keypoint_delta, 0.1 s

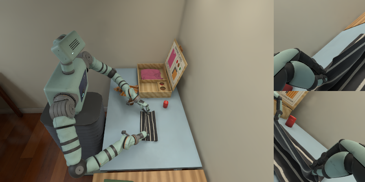R 76 995 573, 29 87 39, 85 -43 31, 0, tips 11 37 105, 20 38 104, 2 39 106. L 94 999 778, 29 88 -38, -86 41 30, 0, tips 13 -38 103, 17 -47 105, 4 -40 104. Base. Camera 1042, 1 70 72, 100 -2 0

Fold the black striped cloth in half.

R492509500500499500500499500t503518493i496492497m502493497 L494507500499500500499500500t501488495i500512495m499501499 B500500500
